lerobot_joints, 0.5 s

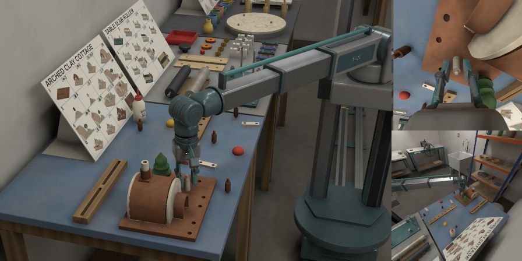R joints 34 93 220 220 0 -93 -65, 798 -498 46, 0 0 -100, 52 -85 0, 28. Torso joints 592. Base. Camera 1973 -141 942, -83 -23 -51, -27 96 0
{"j1.pos": 33.7, "j2.pos": 92.7, "j3.pos": 219.8, "j4.pos": 219.8, "j5.pos": 0.1, "j6.pos": -92.7, "j7.pos": -65.2, "grip.pos": 30, "t1.pos": 591.8, "forward.pos": 0.0, "left.pos": 0.0, "turn_left.pos": 0.0}

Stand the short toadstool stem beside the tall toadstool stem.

{"j1.pos": 36.5, "j2.pos": 97.5, "j3.pos": 206.9, "j4.pos": 207.0, "j5.pos": 0.1, "j6.pos": -97.5, "j7.pos": -68.0, "grip.pos": 39, "t1.pos": 591.8, "forward.pos": 0.0, "left.pos": 0.0, "turn_left.pos": 0.0}
